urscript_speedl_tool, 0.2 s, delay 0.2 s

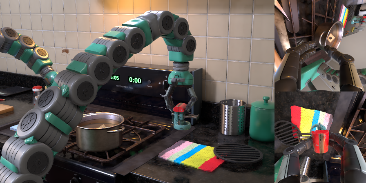R 154 387 1264, 0 100 0, -93 0 38, 33, tips 0 -25 145, 12 25 146, -12 25 146. L -299 398 1439, 59 71 -38, 60 -71 -38, 21, tips 0 19 146, 12 -19 146, -12 -19 146. Camera 582, 0 24 97, 100 2 0

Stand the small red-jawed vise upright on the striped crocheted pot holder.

speedl(in_tool([-0.003, -0.010, 0.167, 0.00, 0.00, 0.00]), a=5) # right
rq_move(219) # right
set_thumb([0.000, 0.000, 0.000]) # right
set_index([0.000, 0.000, 0.000]) # right
set_middle([0.000, 0.000, 0.000]) # right
speedl(in_tool([0.000, 0.000, 0.000, 0.00, 0.00, 0.00]), a=5) # left
rq_move(212) # left
set_thumb([0.000, 0.000, 0.000]) # left
set_index([0.000, 0.000, 0.000]) # left
set_middle([0.000, 0.000, 0.000]) # left
